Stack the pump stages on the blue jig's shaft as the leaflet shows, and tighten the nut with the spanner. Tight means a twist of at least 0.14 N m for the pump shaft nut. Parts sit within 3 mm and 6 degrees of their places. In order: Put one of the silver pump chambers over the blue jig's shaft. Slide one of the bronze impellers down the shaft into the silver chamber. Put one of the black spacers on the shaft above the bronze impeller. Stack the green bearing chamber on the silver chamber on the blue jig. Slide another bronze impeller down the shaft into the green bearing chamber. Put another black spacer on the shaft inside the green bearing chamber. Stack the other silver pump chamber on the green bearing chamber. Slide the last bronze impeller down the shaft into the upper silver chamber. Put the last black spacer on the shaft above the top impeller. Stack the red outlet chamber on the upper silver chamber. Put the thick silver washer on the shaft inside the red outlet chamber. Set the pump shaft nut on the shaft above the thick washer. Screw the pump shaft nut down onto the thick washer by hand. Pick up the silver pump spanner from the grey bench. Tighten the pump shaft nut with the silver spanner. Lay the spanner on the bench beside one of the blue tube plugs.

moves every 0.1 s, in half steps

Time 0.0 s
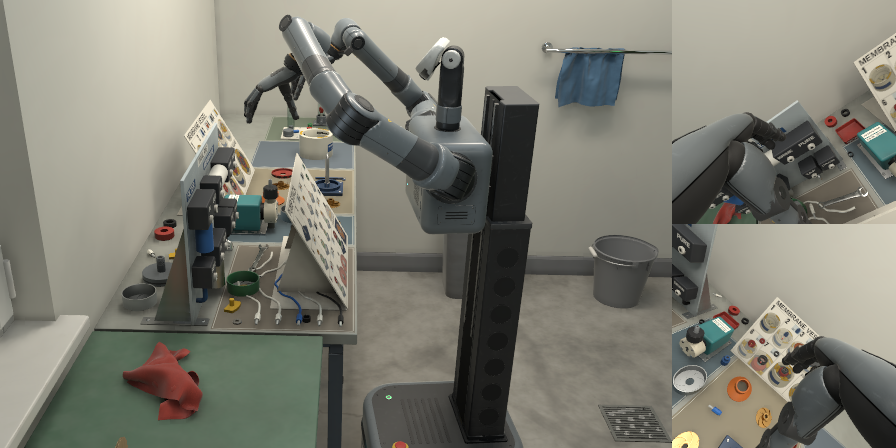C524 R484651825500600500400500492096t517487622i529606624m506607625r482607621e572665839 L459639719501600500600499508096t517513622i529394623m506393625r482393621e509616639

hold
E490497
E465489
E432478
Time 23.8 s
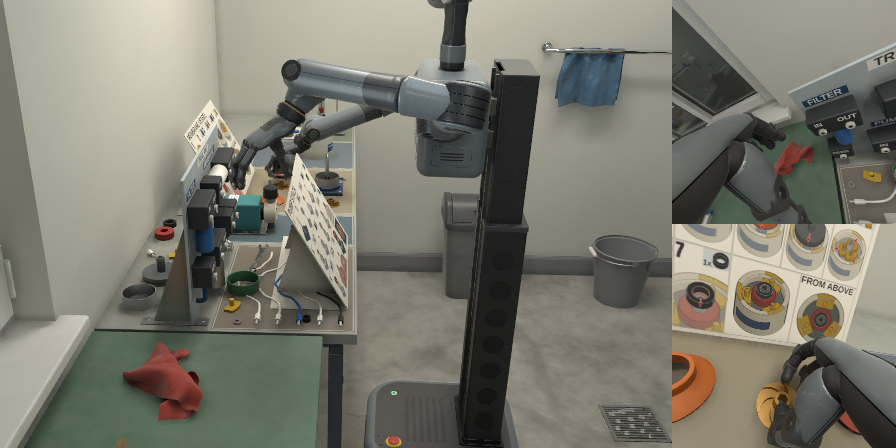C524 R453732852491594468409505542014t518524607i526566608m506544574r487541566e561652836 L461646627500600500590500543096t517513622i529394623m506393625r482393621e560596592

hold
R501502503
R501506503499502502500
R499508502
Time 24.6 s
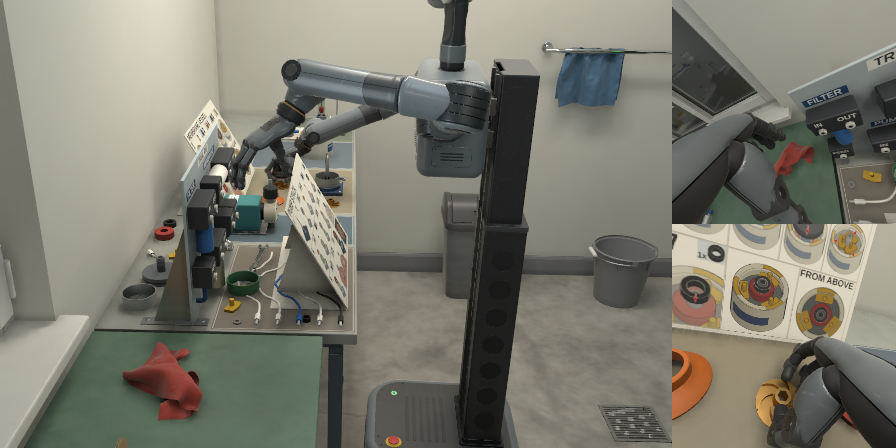C524 R453735853489594468410504544016t517523608i526569609m506544575r487541567e560654835 L461646627500600500590500543096t517513622i529394623m506393625r482393621e560596592

R500510500
R500510500
R500510500
hold
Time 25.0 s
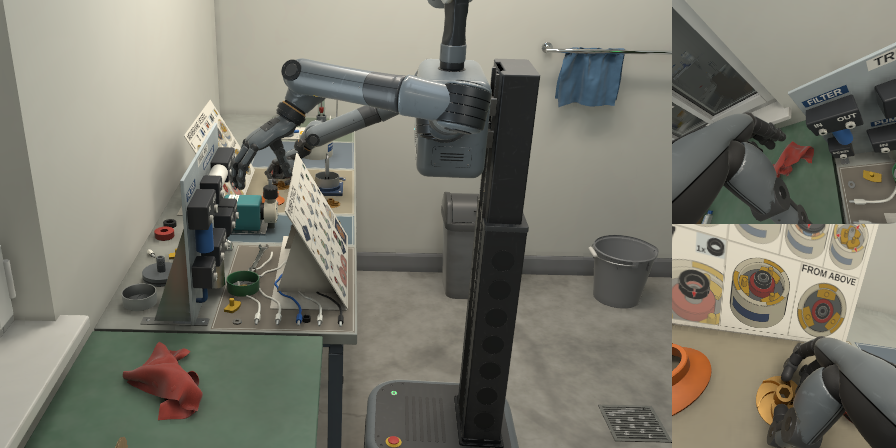C524 R453737853489594468410504543016t517523608i526569609m506544575r487541567e559655835 L461646627500600500590500543096t517513622i529394623m506393625r482393621e560596592

R500500500
Rt500499500
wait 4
Rt500501500i500499501
Rt500505500i500496500
Ri500495500
Ri500495500
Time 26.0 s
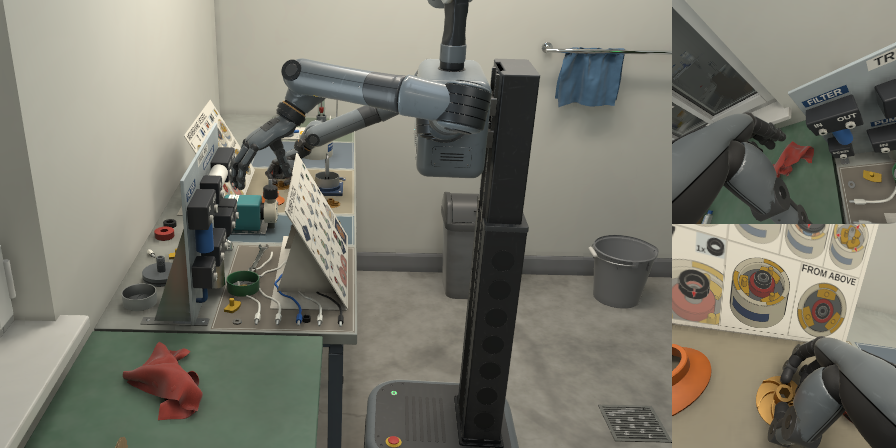C524 R453737853489594468410504544012t517526608i526566609m506544575r487541567e559655835 L461646627500600500590500543096t517513622i529394623m506393625r482393621e560596592

Rt500502500i500495500
Rt500502500i500495500
Rt500502500i500495500
Rt500501500i500495500
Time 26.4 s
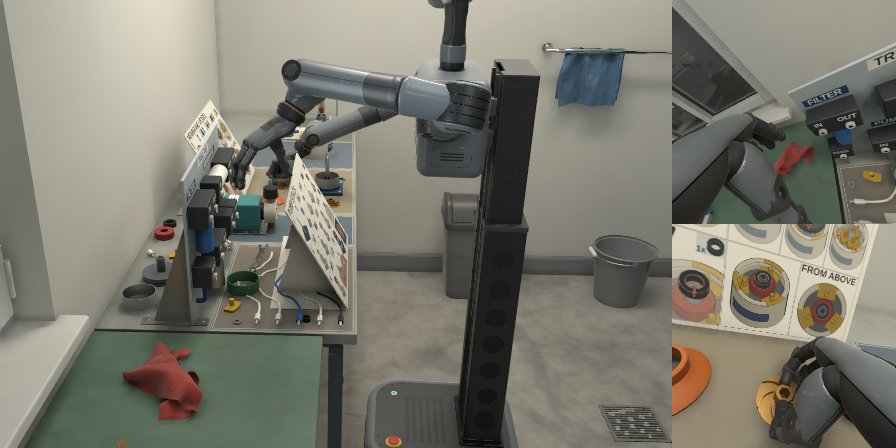C524 R453737853489594468410504544007t518528608i525560609m506544575r487541567e559655835 L461646627500600500590500543096t517513622i529394623m506393625r482393621e560596592

Rt500500499i500498499
Rt500503498i500496497m500500498r500500498
Rt501507497i500495496m500500497r500500497
Rm500500497
Ri500494498m500500497r500500497
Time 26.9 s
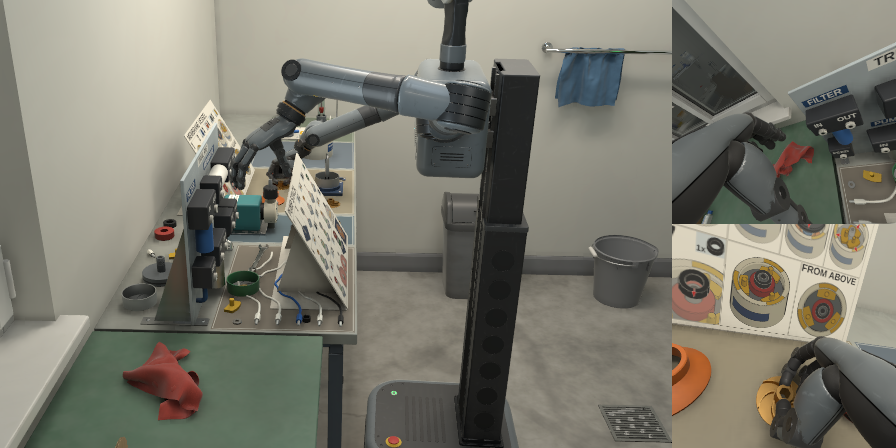C524 R453737853489594468410504544006t517529607i525560608m506544572r487541564e559655835 L461646627500600500590500543096t517513622i529394623m506393625r482393621e560596592

Rt501503500i500496499m500500497r500500497
Rm500500497
Rm500500497r500500497
R500490500t500503499m500500497
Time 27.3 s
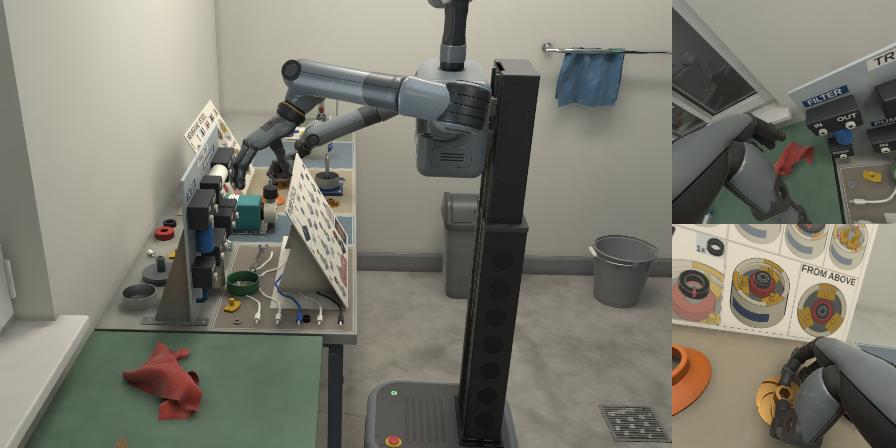C524 R453737853489594468410504544006t518529608i525560609m506544568r487541560e559655835 L461646627500600500590500543096t517513622i529394623m506393625r482393621e560596592

R500478500r500501498
R504464501
R510452501
R530440504500490500500i500496498m500501499r500501499
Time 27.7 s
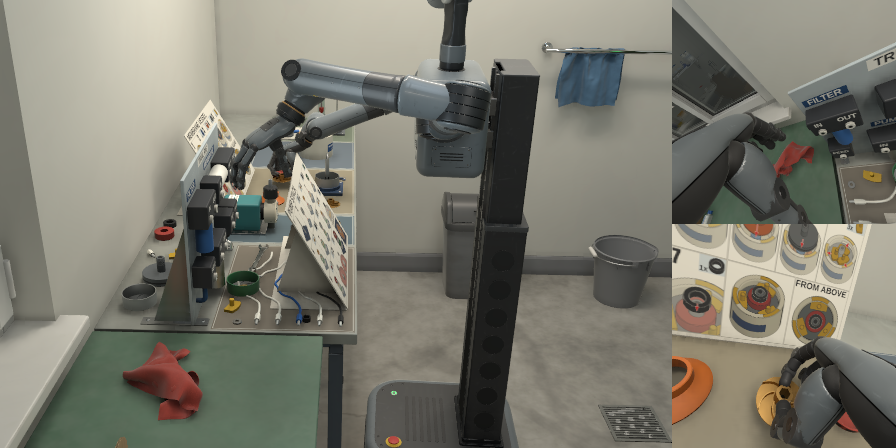C524 R454730853489594469410504544006t517529608i525560609m506544566r487542559e562650837 L460646627500600500590500543096t517513622i529394623m506393625r482393621e560596592

R552432508500478500500t501504498i500495497m500501498
R570426512500464500500t501505498r500501498
R583426512498450499500t501506498i499494497
R586426509498444499500t501507497i499493496m500500499
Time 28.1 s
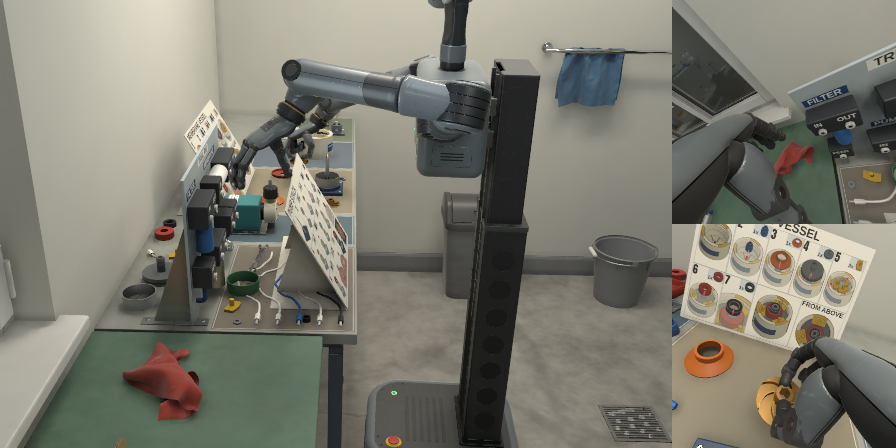C524 R471713855499595467401504515006t517529607i525559609m506545565r486543557e572635841 L461646627500600500590500543096t517513622i529394623m506393625r482393621e560596592

R584426508497444501500
R580430509497452501500
R574440507498462499500
R557464505498476499500i499492496
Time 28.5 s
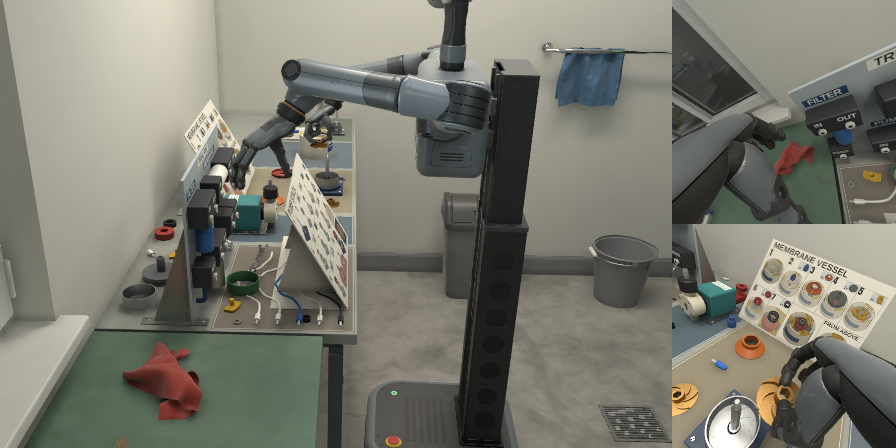C524 R486701857508595469401504485006t517529607i525560609m506545564r486543557e581627842 L461646627500600500590500543096t517513622i529394623m506393625r482393621e560596592

R539488505
R520502505
hold
hold
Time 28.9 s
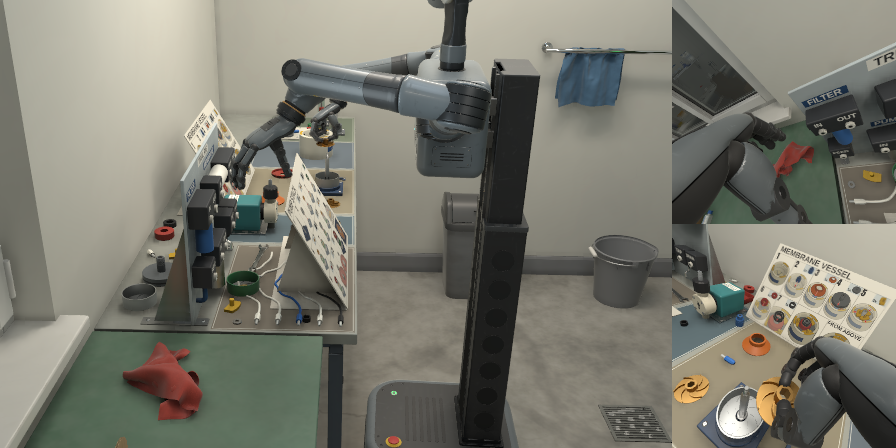C524 R491700858509594468402503481006t517529607i525559609m506545564r486543557e584626841 L461646627500600500590500543096t517513622i529394623m506393625r482393621e560596592

R501500498501500498500
hold
hold
R503500492
